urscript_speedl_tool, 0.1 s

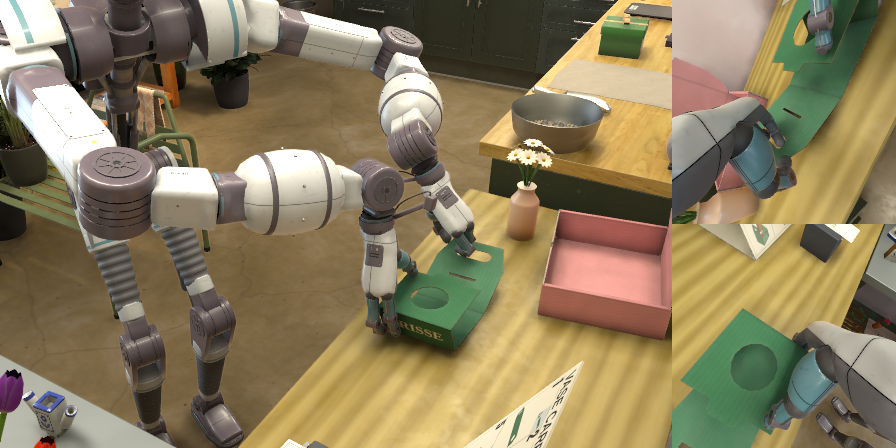R 112 855 1099, 35 86 37, -37 49 -79, 107, tips 21 -5 153, 30 123 154, 6 122 155. L 247 862 1293, 24 92 32, -56 -13 81, 10, tips 26 -36 134, 27 -76 136, 9 -56 78. Base. Camera 918, -1 53 85, 100 2 0

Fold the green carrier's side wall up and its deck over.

speedl(in_tool([0.000, 0.000, 0.000, 0.00, 0.00, 0.00]), a=5) # right
rq_move(29) # right
set_thumb([0.000, 0.000, 0.000]) # right
set_index([-0.007, -0.012, 0.004]) # right
set_middle([0.000, 0.000, 0.000]) # right
speedl(in_tool([0.003, -0.002, -0.087, -0.26, -0.51, 0.03]), a=5) # left
rq_move(255) # left
set_thumb([0.000, 0.000, 0.000]) # left
set_index([0.000, 0.000, 0.000]) # left
set_middle([0.000, 0.000, 0.000]) # left
set_base([0.000, 0.000, 0.00])
